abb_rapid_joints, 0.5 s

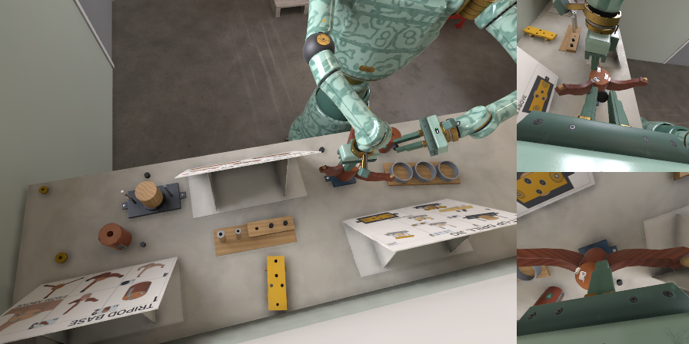R joints 90 2 -95 48 -122 97 -1, 602 -38 132, 1 0 -100, 32 -95 0, 0. L joints 81 50 -84 101 -80 43 -54, 534 92 217, 21 -80 -57, -97 -26 0, 19. Torso joints 305. Base. Camera 1074 -281 966, -42 -5 -91, -21 98 4
T_ROB_R: MoveAbsJ [90.5,2.2,-94.6,48.1,-122.3,96.6,-1.2], vmax, fine, tool0;
T_ROB_R: g_MoveTo 0.0;
T_ROB_L: MoveAbsJ [80.8,49.9,-84.0,100.9,-79.7,42.6,-53.7], vmax, fine, tool0;
T_ROB_L: g_MoveTo 19.5;
Set_torso [304.5];
Set_base [0.0,0.0,0.0];

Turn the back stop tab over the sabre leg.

T_ROB_R: MoveAbsJ [91.3,5.3,-94.1,56.6,-123.4,98.2,8.7], vmax, fine, tool0;
T_ROB_L: g_MoveTo 0.2;
